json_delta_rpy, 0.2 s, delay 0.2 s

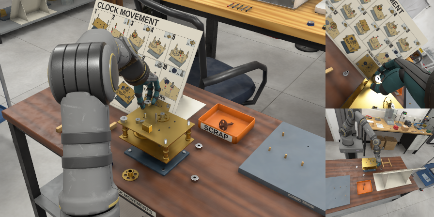R 501 288 117, -2 -1 -100, 100 7 -2, 20, tips 14 23 104, 20 55 105, 4 55 105. Base. Camera -143 -296 702, 63 52 -57, 63 -78 -1

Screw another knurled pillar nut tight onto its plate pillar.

{"arm": {"position": {"x": -0.3, "y": -0.2, "z": 0.2}, "rotation": {"roll": -0.2, "pitch": -0.1, "yaw": 21.3}}}
